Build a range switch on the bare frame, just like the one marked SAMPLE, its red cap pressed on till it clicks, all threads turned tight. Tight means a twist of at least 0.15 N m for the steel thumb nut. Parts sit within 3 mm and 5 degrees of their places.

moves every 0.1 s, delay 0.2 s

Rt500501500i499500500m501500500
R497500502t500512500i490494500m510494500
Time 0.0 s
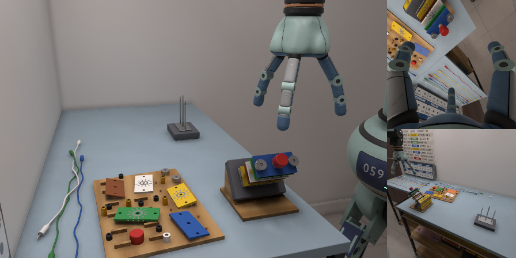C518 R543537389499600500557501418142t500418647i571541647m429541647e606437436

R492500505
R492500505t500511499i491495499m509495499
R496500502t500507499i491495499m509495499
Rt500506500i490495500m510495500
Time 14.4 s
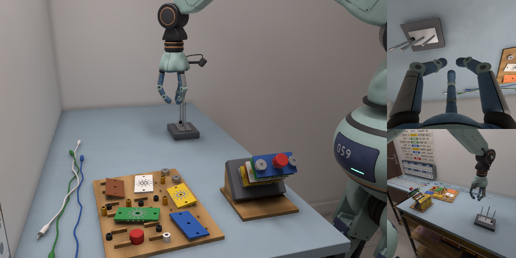C518 R485564509500600501456501410021t500481646i517509647m484509646e553456480

R495514437499518500500
R495513436499518500500
R495512438500517500500
R496513439500517500500
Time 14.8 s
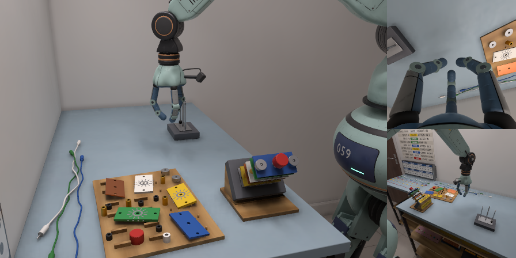C518 R482571481500600500434500425021t500481646i517509647m484509646e550456466

R495514438499517500500
R495514437499517500500
R495513438499517500500
R495513438499517500500
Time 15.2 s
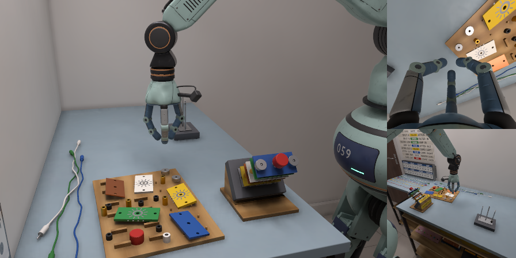C518 R481576457500600501419500442021t500481646i517509647m484509646e548458456

R496514443500516500500
R497515452500514501500
R498518470499509501500
R498519486
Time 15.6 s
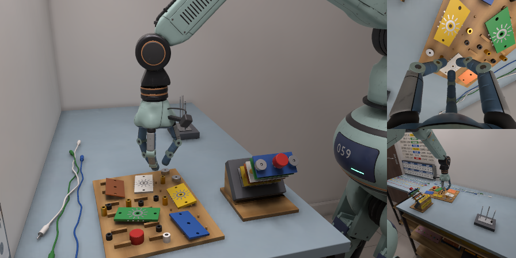C518 R479582430500600501407501464021t500481646i517509647m484509646e546465442

R499512496499501500500
R500504499
hold
hold
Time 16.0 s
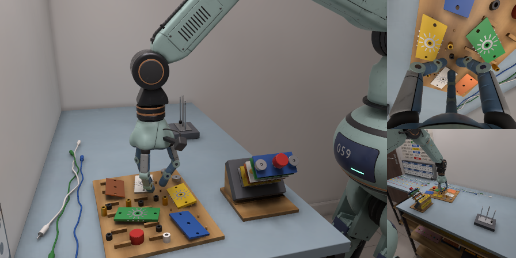C518 R478589421500600500404500472021t500481646i517509647m484509646e544471437

R500508501
R500515501
R500518500
R500517500
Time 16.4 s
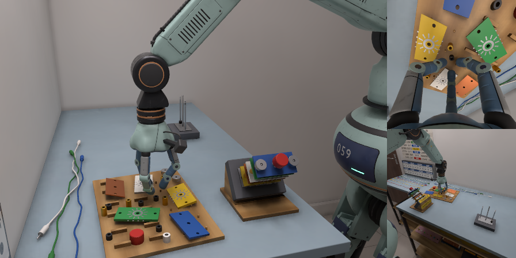C518 R478591421500600500404500472021t500481646i517509647m484509646e543472437

R501510500
R501503500
Rm499501501
Rt500499501
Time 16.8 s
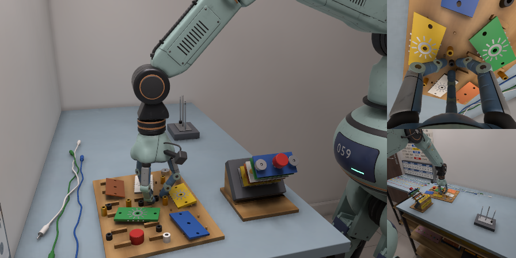C518 R478596421500600500404500472021t500482646i516509646m484509646e542476437

Rt500504501i496498501m503498501
R500501500i496498500
R500500500t500505500i496497500m504497500
Rt500506499i494496499m506497499
Rt500506500i495497500
Rt500500499i500499500m505497500
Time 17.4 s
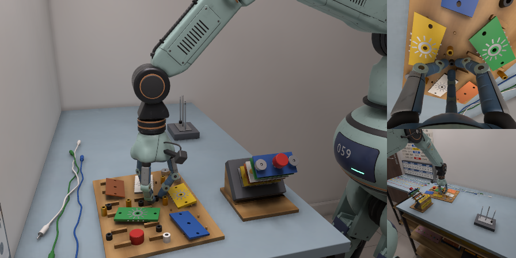C518 R478596421500600500404500472016t500485647i513508647m485508647e542476437

Rt500499499m504497500
Ri501499499m504497500
Rm505497500
R500500500t500502500i497498499m502499499
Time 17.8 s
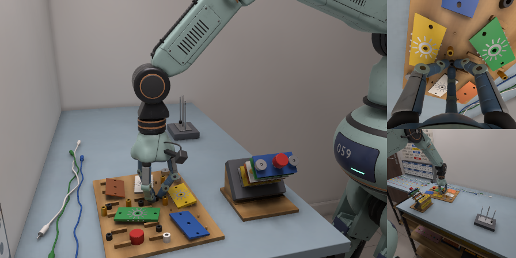C518 R478596421500600500404500472010t500486647i512508647m491505647e542476437

R500496500t500503499i495497498m502499498
R500491500t500504499m502499498
R501482503i496497498
R502477510500498500500
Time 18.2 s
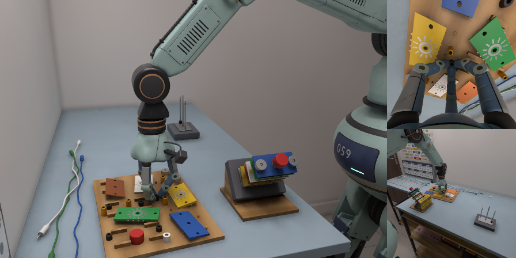C518 R478595421500600500404500472007t500486647i512507647m494503646e542475437

R503479528500494500500i496496498
R505483545500491500500
R507484556500489500500
R508483561500487499500
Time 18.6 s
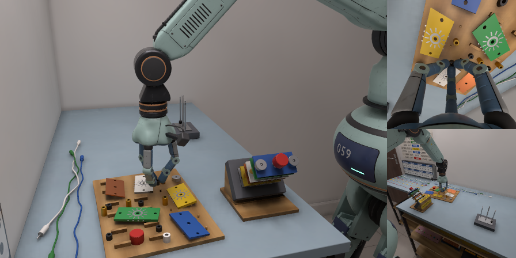C518 R479587427499600500405499468006t500487647i511508647m494503646e544468440

R508483562500487499500
R508483562500487500500
R507482563500487500500
R508483562500487500500
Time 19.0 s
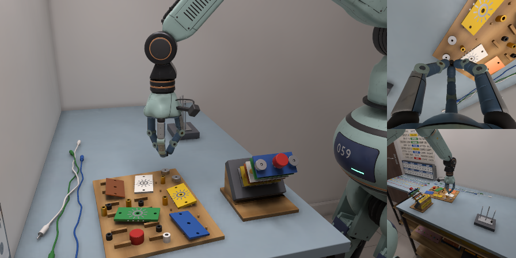C518 R482579453500600499413500452006t500487647i511507647m494503646e548459454

R508484563501487500500
R507483561501487500500
R507483561500487499500
R507483563500487500500
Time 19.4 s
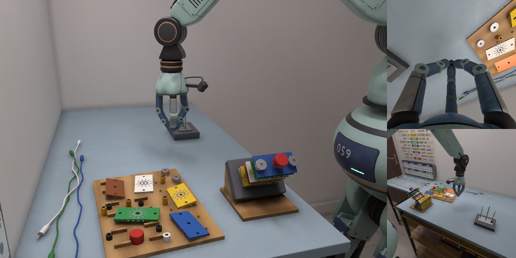C518 R486572481499600499424499435006t500487647i511507647m494503646e552454469

R508484562501487500500t500504498i497495498m501499499
R508483562501487500500
R507485556500489500500
R506489547500491500500
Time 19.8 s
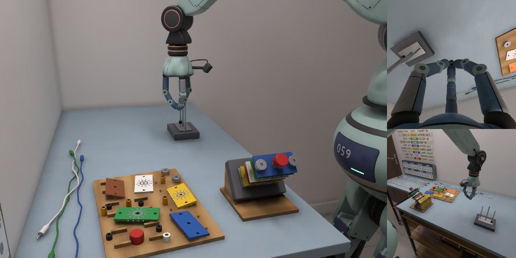C518 R489563512500600499441499420006t500487647i511507647m494503646e557454485

R504499534501493500500
R502508519501496500500
R501508509
R500503502500499500500
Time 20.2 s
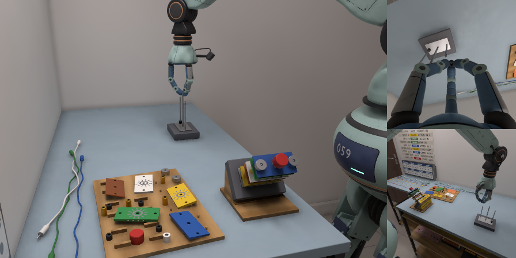C518 R492561530500600498451499413006t500487647i511507647m494503646e557457493

hold
R500500499501500500500
hold
R500500500
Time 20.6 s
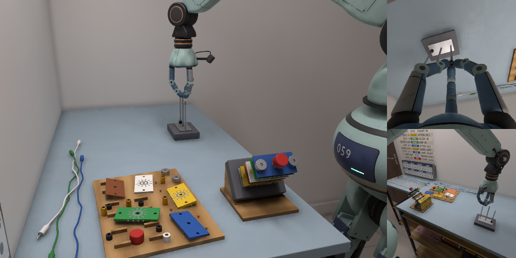C518 R492562531500600498452499412006t500487647i511507647m494503646e557458494

hold
R499500500500500497500
R498500499500500493500
R498501499500500492500
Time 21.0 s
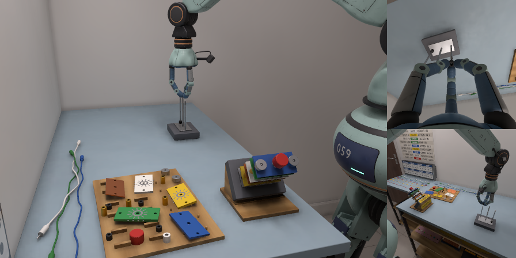C518 R492562531500600499452499412006t500487647i511507647m494503646e557458493

R499501500500500493500
R500501500500500496500
hold
R500500500
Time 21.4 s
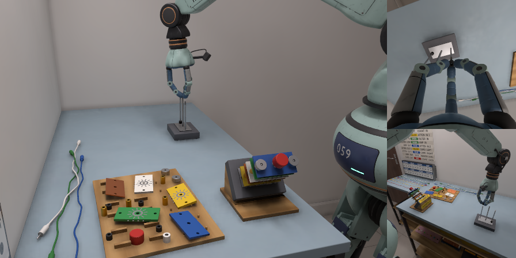C518 R491562531511599499452504412006t500487647i511507647m494503646e554463494

hold
hold
R499504500501500500500
R499508500
R500510500
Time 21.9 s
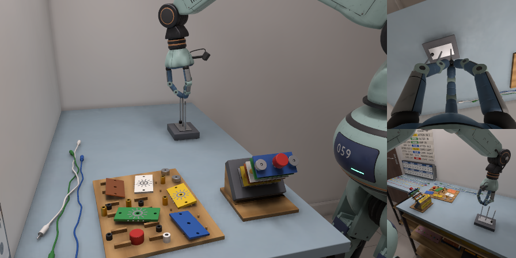C518 R491562531512599500453505412006t500487647i511507647m494503646e553464494

R500510500
R500513500
R500519500
R500526500
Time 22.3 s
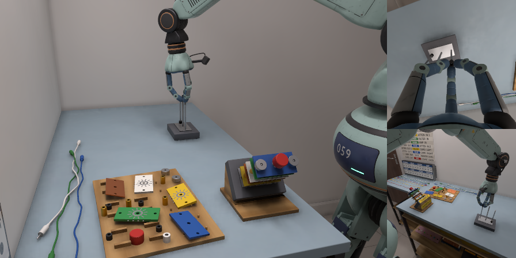C518 R491567531512599500453506412006t500487647i511507647m494503646e552466494

R499530500
R500531500
R500530500
R500522501
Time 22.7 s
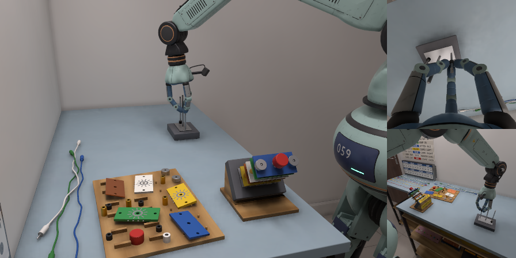C518 R491577531512599500453506412006t500487647i511507647m494503646e550471495

R500515501
R500508500
hold
hold
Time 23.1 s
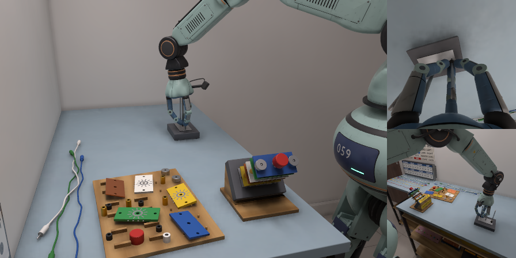C518 R491587531512599500453506412006t500487647i511507647m494503646e547477496

hold
Rt500500499i499497499m498502502
Rt500486504i514506505m482511507
Rt500460507i532517506m461523508
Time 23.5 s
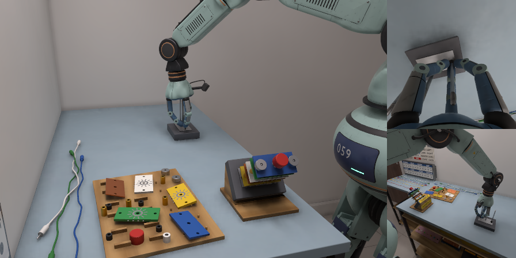C518 R491588531512599500453506412006t500487647i511507647m494503646e547478496

Rt500441502i550529502m449530502
Ri547528496m451528495
Rt500471494i533520493
Rt500485495m482510494
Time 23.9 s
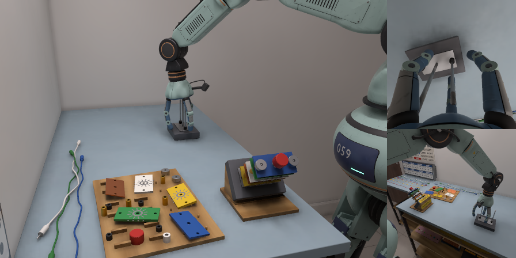C518 R491588531512599500453506412112t500433651i555531652m447531652e547478496

Ri506504497m493504497
hold
Rt500497499
Rt500499500
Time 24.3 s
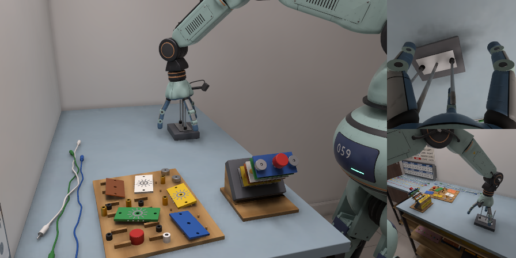C518 R491588531512599500453506412142t500419647i571541647m430540647e547478496

R500498500t500506501i495497500m505497500
R500488500t500514501i489494500m510494500
R500475500t500512500i490494500m510494500
R500461500t500509499i491495499m509495499
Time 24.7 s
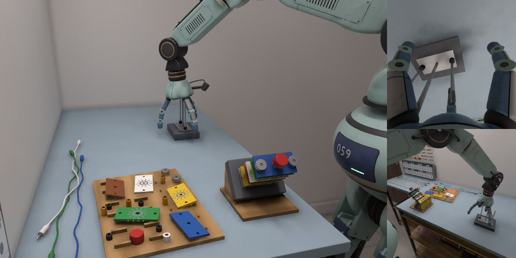C518 R491587531512599500453506412141t500421647i568539647m432539647e547477496

R500451499t500506499i491495499m509495499
R501446493500501499500t500505500i490494500m510495500
R501449484501502499500t500506500i489494500m510494500
R501475464501503499500t500507500i489493500m511494500
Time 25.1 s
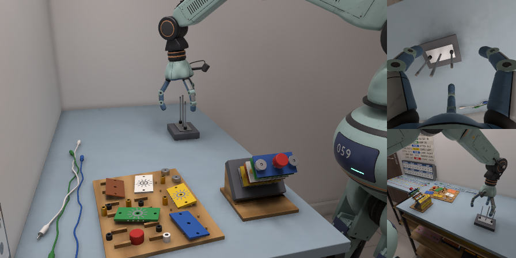C518 R491565530512599500452506413110t500434647i554531646m446531646e552464493

R501502446502505499500t500508500i489494500m510494500
R500515438502505499500t500508500i489494498m510494499
R501516438502505499500t500508500i495497500m504497500
R502516438502506499500t500509500i496497498m504497499
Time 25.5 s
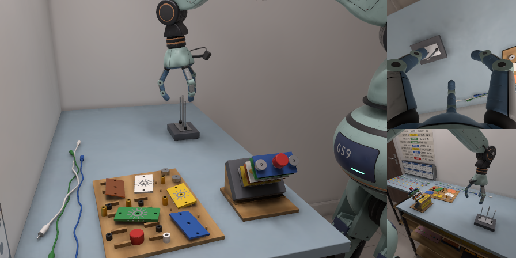C518 R491561510512599503447509416085t500443647i541524646m458524646e554455481

R501516438502506499500t500509500i498499499m504498498
R501516439502505499500t500510497
R501516439502505499500t500502500i495497499m506497498
R501516437502506499500t500503499i500500499m501500500
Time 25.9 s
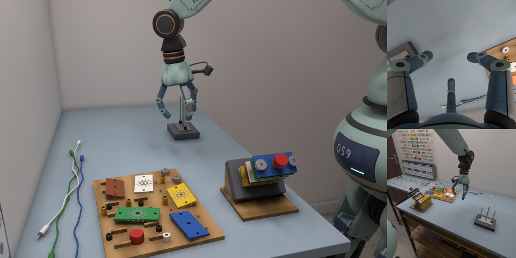C518 R492568486514599505441513421072t500453647i537521645m463521645e552454471

R501517437502506499500t500502499
R501516439502505500500i502501500m498501500
R501516439502505500500
R501516439502505500500
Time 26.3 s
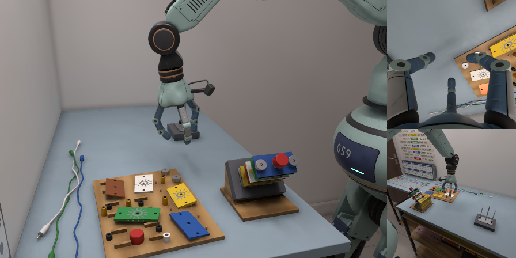C518 R493576455515598509434517427067t500458644i536521644m465521644e549457452

R501516440502505500500
R501517445501505500500
R501517453501504500500
R501519470501503500500
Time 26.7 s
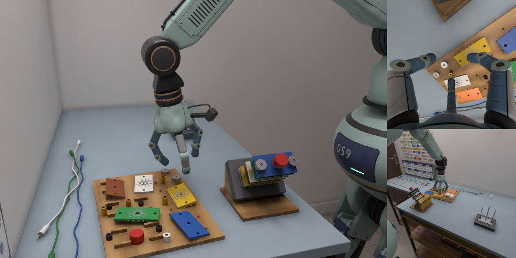C518 R493582431516598511429519433068t500458644i536521644m464521644e547463441

R500520486
R500512497
R500504500
R500500500
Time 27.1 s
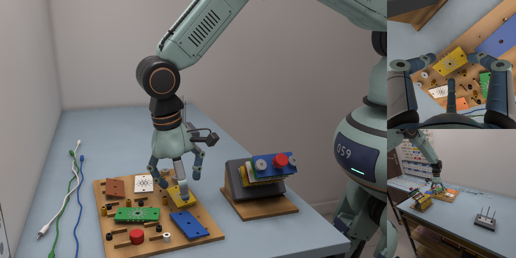C518 R494591420517598512426521436068t500458644i536521644m464521644e545471432

hold
R500501500
R500505500499498500500
R500511500499495500500
R500514500499494500500
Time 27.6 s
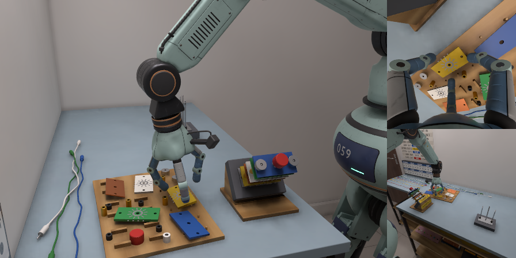C518 R494591420517598511426520435068t500458644i536521644m464521644e545471432

R500512500499495501500
R500507500499497501500
hold
hold
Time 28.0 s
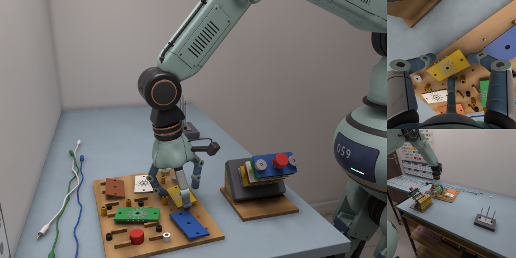C518 R494595420515598511431519430067t500458644i536521644m464519643e544474432

R501505500t500503496i495497493m506499493
R501506500t500509493i489494489m511496490
R501507500t500512489i490494490m512495491
R500504500t500510492i497498494m504498495
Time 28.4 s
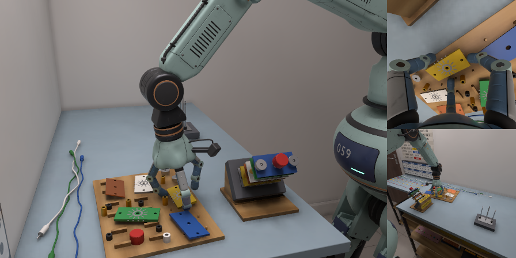C518 R494596420514598511432518429062t500460642i533519641m466518640e544474432

R500502500t500505497i502501500m498501500
R500502500t500502504i497499500m503497499
R500502500i491495497m509494496
Rt500505501i487492494m514491494
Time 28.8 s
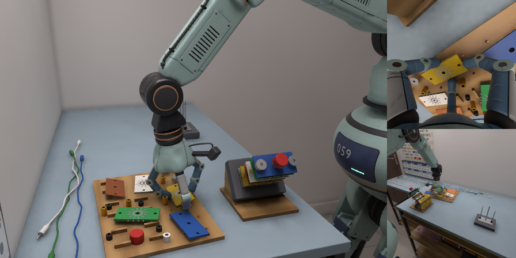C518 R494598420515598511432518429048t500468635i528516634m472517633e543475432

Rt500507499i489494495m513492494
Rt500511495i486492494m517489492
Rt500516489i488493496
Rt500517487i487493495m518488492
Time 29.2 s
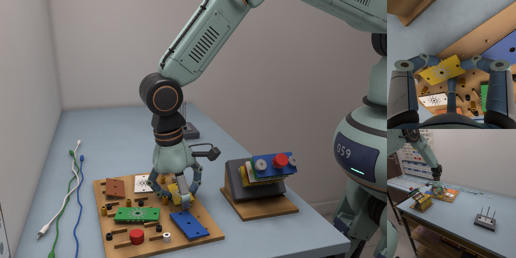C518 R494598420515598511432518429044t500466640i523513632m475515633e543475432

Rt500513491i491495496m513491494
R500500500t500504500i497498499m505496498
R500499500t500496506i503501501m499500499
R500497500t500493508i505502501m497501499
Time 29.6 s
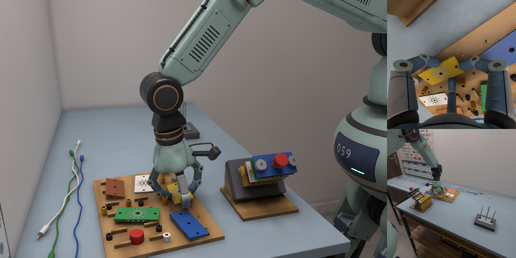C518 R494598420515598511432518429040t500469635i520512632m475516635e543475432

R500496500t500492508i507504501m495502501
R500497500t500490508i514508511m489505510
Rt500494503m491504509
Rt500500498m495502506
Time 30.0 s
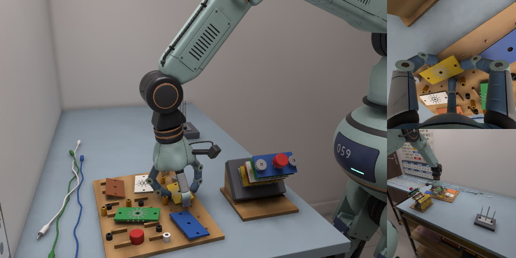C518 R494597420515598511432518429049t500462643i524514632m472517634e544474432

Rt500502497m495502503
R500502500t500502498m495503503
Rt500501498m494503503
R500501500t500500499m493504504
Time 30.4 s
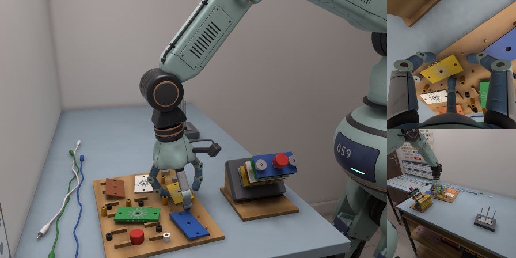C518 R494596420515598511432518429063t500459645i535520643m468519641e544474432

R500496500m492504503
R500491501m491505503
R500488501m495503501
R500488500m501499499
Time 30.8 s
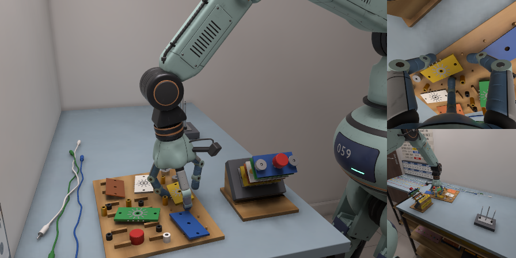C518 R494594420515598511432518429067t500459644i536520643m463521645e545472432

R500492500m504498498
hold
hold
hold
